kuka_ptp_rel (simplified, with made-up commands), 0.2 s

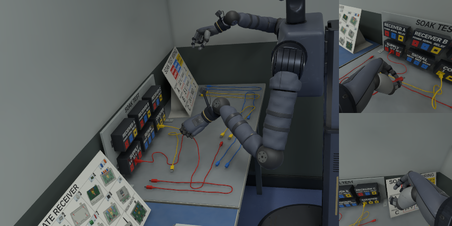R joints 35 74 -19 128 54 -59 83, 535 -277 385, 41 52 -75, 89 -40 21, 13, tips 15 27 124, 15 66 126, 6 44 74, -10 40 66, -21 39 60. L joints 8 24 -35 122 -14 -78 106, 515 129 126, 50 -45 -74, -66 -75 1, 0, tips 19 -35 124, 16 -57 124, 7 -45 62, -10 -43 55, -22 -41 51. Torso joints 758. Base. Camera -4 1568 953, 34 -84 -43, -94 -30 -15

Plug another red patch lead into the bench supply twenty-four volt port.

R: PTP_REL {A1 -0.09, A2 0.04, A3 0.02, A4 0.02, A5 -0.04, A6 0.07, A7 0.03}
L: PTP_REL {A1 2.04, A2 -3.44, A3 1.01, A4 -4.61, A5 -4.58, A6 -3.48, A7 3.22}
L: GRIP(0.0)
L: SET_thumb({thumb_x -1.5, thumb_y 7.0, thumb_z 3.5})
L: SET_index({index_x -1.6, index_y -8.9, index_z 3.6})
